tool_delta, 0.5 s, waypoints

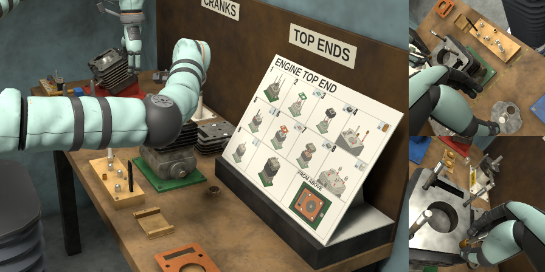R -31 511 1176, 0 100 0, 4 0 100, 17, tips 13 24 105, 20 54 105, 6 54 105. L -203 445 1356, -22 90 38, -40 -44 81, 48, tips 13 -9 105, 20 -70 105, 5 -70 105. Base. Camera 1477, 1 44 90, 100 -2 0

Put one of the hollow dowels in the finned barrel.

R500497513500500500499t500500500i500500500m500499500 L500500500500500500501t500500500i500500500m500500500 B500500500
